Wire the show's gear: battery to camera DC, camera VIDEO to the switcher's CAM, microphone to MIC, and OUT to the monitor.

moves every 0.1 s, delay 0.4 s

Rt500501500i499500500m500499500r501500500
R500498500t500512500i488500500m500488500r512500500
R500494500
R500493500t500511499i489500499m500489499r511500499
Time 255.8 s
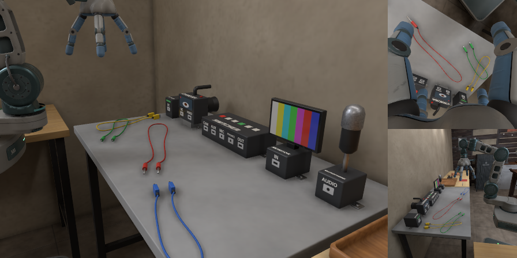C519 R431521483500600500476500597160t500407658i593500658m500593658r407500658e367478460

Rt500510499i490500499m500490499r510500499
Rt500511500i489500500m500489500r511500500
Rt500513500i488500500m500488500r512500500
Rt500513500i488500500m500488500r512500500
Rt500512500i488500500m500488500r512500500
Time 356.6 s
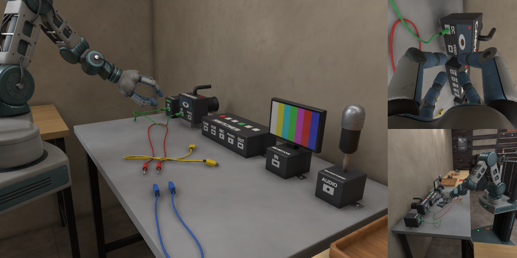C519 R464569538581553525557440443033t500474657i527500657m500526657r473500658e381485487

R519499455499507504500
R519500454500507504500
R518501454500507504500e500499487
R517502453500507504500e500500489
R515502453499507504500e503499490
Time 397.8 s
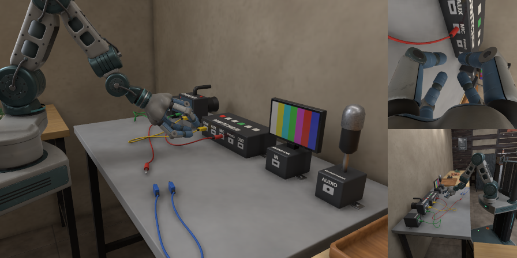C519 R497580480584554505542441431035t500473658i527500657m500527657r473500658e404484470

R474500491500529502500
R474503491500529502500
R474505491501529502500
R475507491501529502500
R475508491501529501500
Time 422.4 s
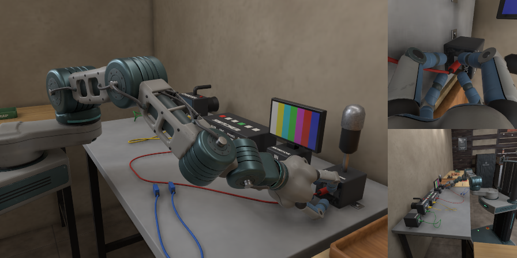C519 R572594400576547545564437456034t500473657i527500658m500527657r473500658e472531396

R496493494
hold
hold
R488494501499493501500t500501500i498500500m500499500r502500500
R475488502497486503500i499500500r501500500
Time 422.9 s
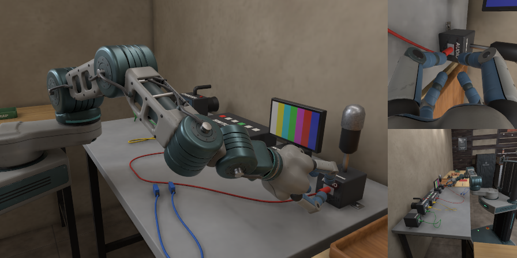C519 R567585393577547544564437456035t500473657i527500658m500527657r473500657e468525393

R464485502496480505500
R459485505495476505500i501500500
R456487506495475505500e500482474
R454491508495474505500m500501500e500477476
R454494508495474504500e499479480
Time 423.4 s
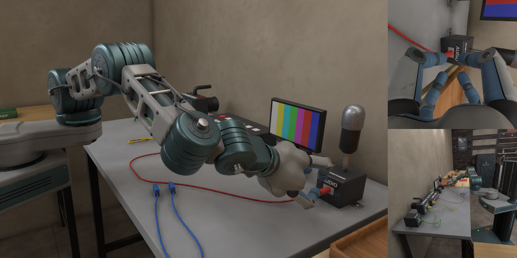C519 R562583394571549551569438463034t500473657i526500658m500526657r474500657e467523390

R454496509494474504500e499478484
R453498510494474504500e498478488
R453500511493474503500e498479494
R454502511493474502500e497482500
R455504512493473502500e497482504
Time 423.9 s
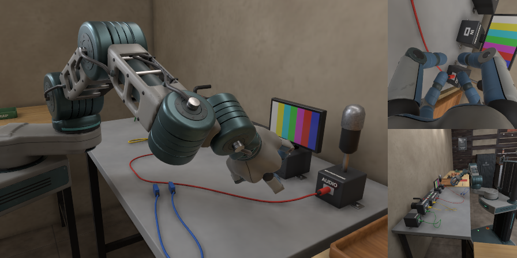C519 R538577398540559570581442503033t500474657i527500658m500526657r474500657e466514380

R456507512493473502500e496480509
R459510512492473501500e496479515
R464510512493475500500
R471509509494480500500
R483505506496488500500
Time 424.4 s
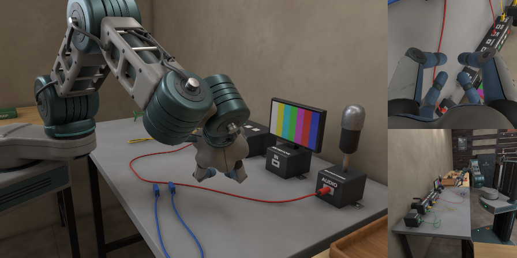C519 R514578403505569572572448546034t500474657i527500658m500527657r474500657e464503378

R493502502498495501500
hold
hold
R496502504501500492500
R490505507503501485500
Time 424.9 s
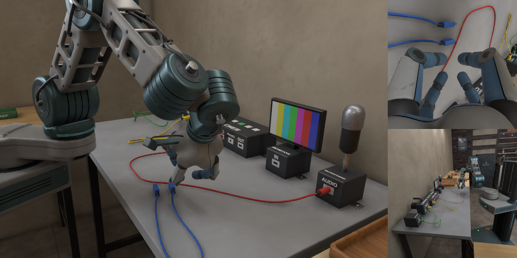C519 R497583408480577561549454574034t500474657i527500658m500527657r474500657e462495387

R486506507503501482500
R486506506502501481500
R487506507502501481500
R487506507502501482500
R487507506502501482500
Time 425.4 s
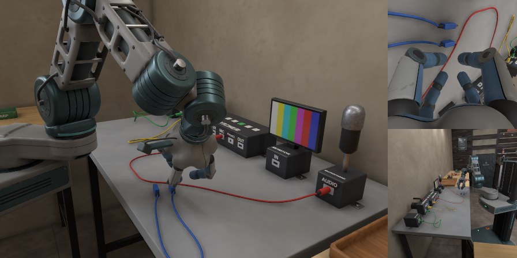C519 R494584409487577563544448573034t500474657i527500658m500527657r474500657e457491390

R486509507502501482500
R485513508503501482500
R486516508503501483500e490508483
R491515505501501490500
R496511503
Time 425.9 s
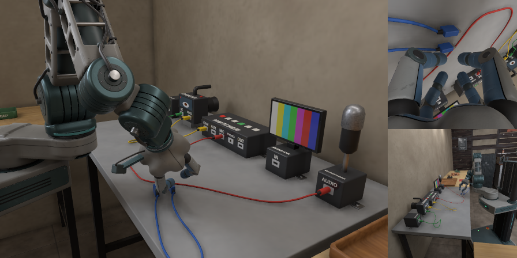C519 R488588412515573567525432569034t500474657i527500658m500527657r474500657e446485392

R497506499
R495503497e498502502
R494501497500499503500e499502505
R496501498501498507500e503501507
R499501498500498511500e507498511
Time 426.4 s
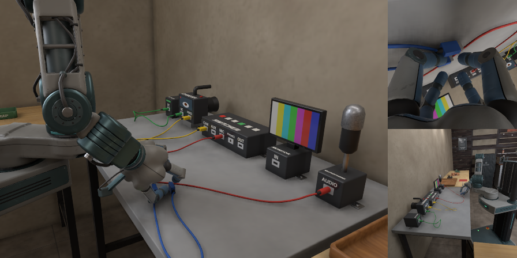C519 R483594416532565569510426566034t500474657i527500658m500527657r474500657e442488385

R502501500498498513500
R506501501499498510500r499500500
R508502502502498507500
R509503503503497506500
R509503504503497507500r495500502
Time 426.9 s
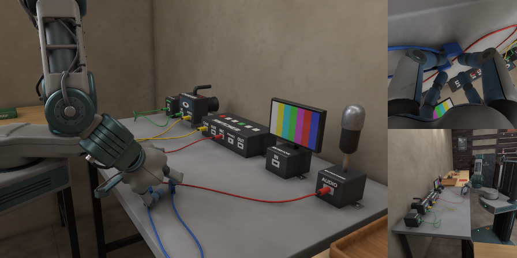C519 R481595414525568569515427566034t500474657i526500657m500527657r474500657e443489387

R509503504502498510500r493500503
R508504503501498512500r492500504
R508504502501498514500
R508503502501499515500r497500502
R508502501500499515500r501500500
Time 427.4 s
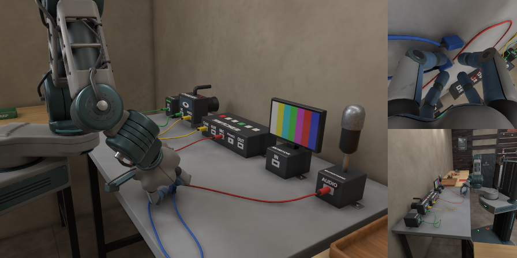C519 R484595415512569572522428566034t500474657i526500657m500527657r478500655e449491388

R508502502500499515500r503500499
R507502501500499515500
R506502501501499514500
R506503501502500512500r503500499
R505503501502500510500i494500500m500494500
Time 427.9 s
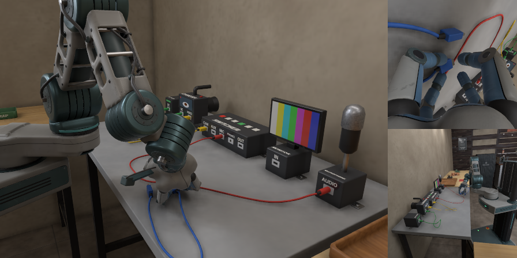C519 R488596416493569572537435566034t500474657i526500657m500527657r470500659e459496387

R503504500t500502499i497500499m500496499r504500498
R501504500t500507497i490500496m500490496r510500496
Rt500511495i485500492m500486492r516500493
Rt500512495i484500492m500485492r518500492
Ri490500494
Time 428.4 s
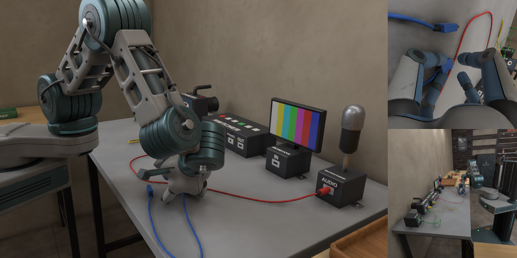C519 R491597416475564573551445566033t500474657i526500658m500526657r474500658e468505384

R500502500i496500498m500496498
hold
hold
R500498500t500515493i492500495m500492495r523499489
R500493500t500516493i491500494m500491495r524499488
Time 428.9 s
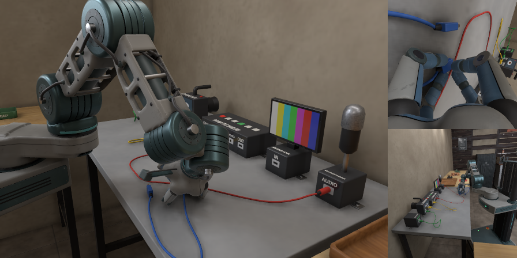C519 R491597416474563573552445566016t500476656i511500651m500511651r476500656e469506383

R500484498t500513494i494500497m500494497r521499490
R501478497t500506498i502500501m500502501r515499494
R501484497t500504499i503500502m500503502r514499494
R500494499t500506498i501500500m500500501r518499492
Rt500505498i501500500m500501500r515499493
Rt500505498i502500501m500502501r513499494
R501499502501502500500
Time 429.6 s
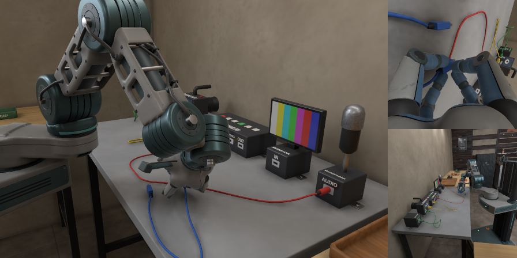C519 R491591416475564573552445566014t500478655i510500651m500511651r474500658e467503383

R507494511500509500500
R513489521500516500500
R518485530499523500500
R522485535499527500500t500506498i498500499m500497499r516500493
R523488537500529500500t500508496i495500497m500495497r519500491
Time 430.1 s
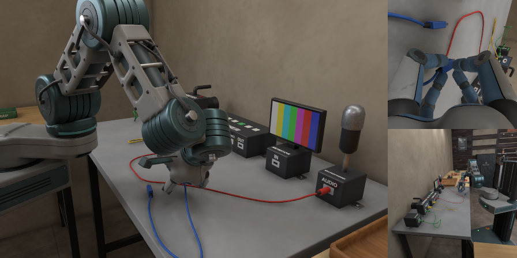C519 R492590416475563574552445565018t500477656i513500652m500514652r474500658e467503383

R524491538500529500500t500510496i493500496m500493496r522500490
R524495538499530500500t500512494i492500495m500492495r524500488
R524499539499530500500t500513494i491500495m500491495r527500486
R524502540499529500500i490500494m500491494r528500485
R525505539499529501500i491500495r527500485
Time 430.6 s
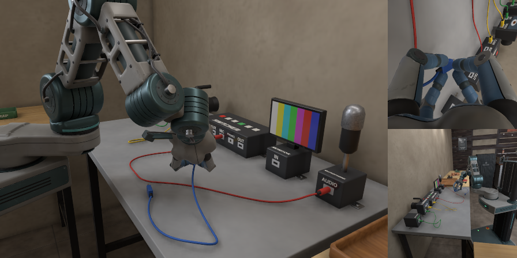C519 R502583431507564577574446539016t500477656i512500652m500513652r474500658e459492396

R524510539499530501500e491497552
R523514539499529500500e492502556
R520515535499526500500e493503552
R517513528499522500500
R510507516499514499500
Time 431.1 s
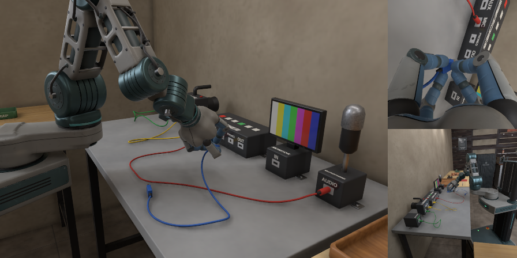C519 R516583452543565562585447496013t500478655i510500650m500510650r474500657e452485418

hold
Rt500510496i495500497m500495497r524501488
Rt500505498i502500501m500502501r516501492
Rt500502499i505500502m500505502r513501494
R501501501t500503499i504500502m500504502r514501494
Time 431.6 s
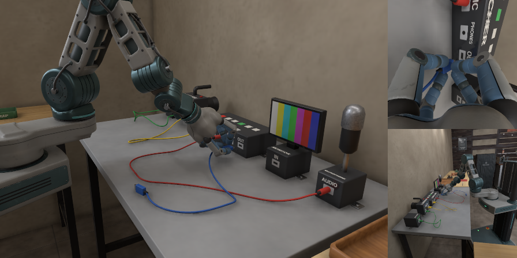C519 R526590467564566539577448463013t500478655i510500650m500510650r474500657e450487441

R507502506497500501500r514501494
R513502511495500501500r513501495
R511501511t500506498i499500500m500499500r514501494
R508500506499501500500t500508496i496500498m500496498r517501492
R505500502t500507497i498500499m500498499r515501493
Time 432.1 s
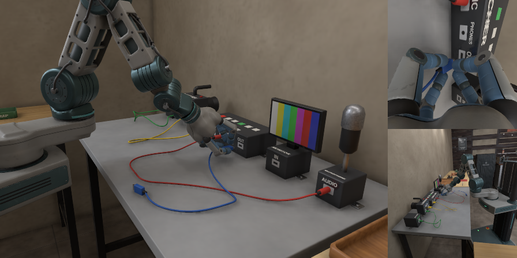C519 R526590467565566538576447463018t500476656i513500652m500514652r474500657e449487441

R504500503t500505498i501500500m500501500r513501494
R504500503i502500501m500502501r513501494
R504500502r513501494
R504500502r513501495
R505499503t500507497i498500499m500498499r515501493
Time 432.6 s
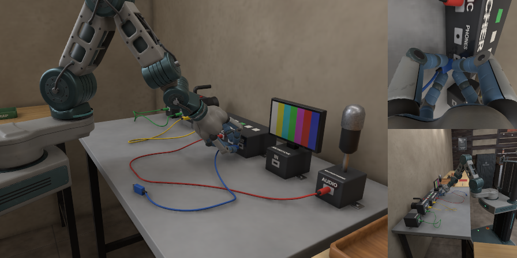C519 R531591471564568535576446465017t500477656i512500652m500513652r475500657e450487446

Rt500509497i495500498m500495498r518501492
Rt500511495i493500496m500493496r520501490
Rt500513494i492500495m500492495r522501489
Rt500515493i491500494m500491494r524501487
R503500501t500515493i491500494m500491494r525501486
